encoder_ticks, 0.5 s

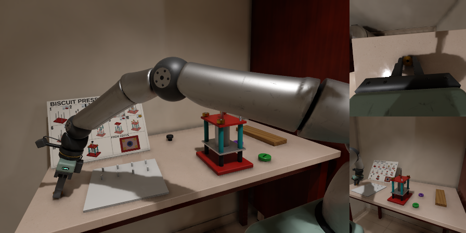R joints -38 71 10 48 13 46 122, 564 568 18, 0 43 -90, 100 1 0, 26. Torso joints 518. Base. Camera -114 386 387, 92 -31 -24, -34 -94 -6
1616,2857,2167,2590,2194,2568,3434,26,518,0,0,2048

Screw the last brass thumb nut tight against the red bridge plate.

1689,2775,2256,2612,2146,2722,3253,16,517,0,0,2048
